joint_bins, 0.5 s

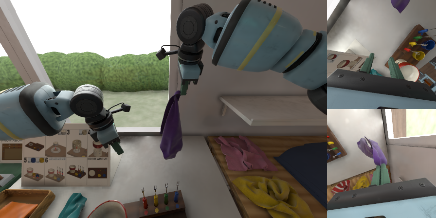R joints 142 15 -88 71 95 -96 -36, 594 -76 435, 37 0 -93, 93 4 36, 2. L joints 128 45 -93 111 97 -83 7, 489 172 253, 15 -13 -98, -85 -52 -6, 42. Torso joints 429. Base. Head 0 29. Camera 193 0 576, 88 0 -48, 0 -100 0

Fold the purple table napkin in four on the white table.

137 148 134 141 128 120 108 0 109 139 139 140 120 191 118 97 128 128 128 128 128 128
